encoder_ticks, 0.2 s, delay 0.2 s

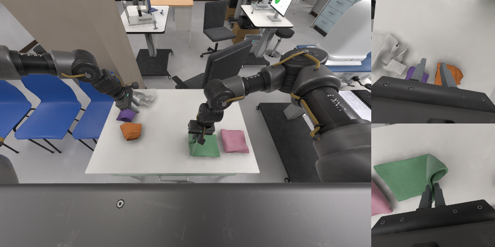R joints 87 15 -108 117 -62 -13 7, 398 -50 900, 0 21 -98, -2 98 21, 8. L joints 103 42 -124 104 -46 3 64, 548 261 952, 15 -26 -95, -99 -7 -14, 35. Torso joints 790. Base. Camera 120 0 1471, 53 0 -85, 0 -100 0
3038,2217,817,3383,1340,1899,2133,8,3220,2526,640,3231,1525,2088,2777,35,790,0,0,2048

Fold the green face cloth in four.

3005,2377,819,3433,1443,1889,1984,7,3221,2526,640,3231,1525,2088,2777,35,790,0,0,2048
